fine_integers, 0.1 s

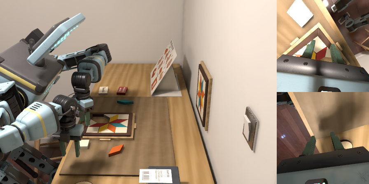R 349 -341 901, 1 0 -100, 100 -9 1, 46. L 351 -74 903, 0 0 -100, -64 77 1, 46. Base. Camera 661 -1373 1600, -4 92 -39, 100 4 -1
34853,-34093,90140,23155,21129,152,4590,35116,-7381,90260,10668,-29521,-77,4590,0,0,0

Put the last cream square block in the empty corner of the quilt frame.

35167,-33990,90075,23168,21144,73,4590,35443,-7272,90131,10691,-29463,-45,4590,243,79,31
